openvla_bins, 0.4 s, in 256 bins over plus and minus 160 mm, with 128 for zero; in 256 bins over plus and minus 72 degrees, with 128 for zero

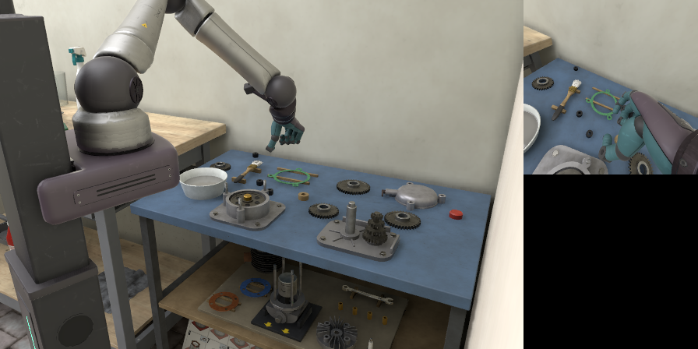R 43 -74 1274, -24 82 51, 52 -34 78, 27, tips 16 17 107, 16 75 108, 7 43 74, -10 40 66, -22 40 59. Base. Camera 572, -1 -92 -38

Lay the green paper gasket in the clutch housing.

167 150 181 123 89 90 66 129 129 127 128 129 129 127 128 128 128 129 128 129 127 128 128 128 128
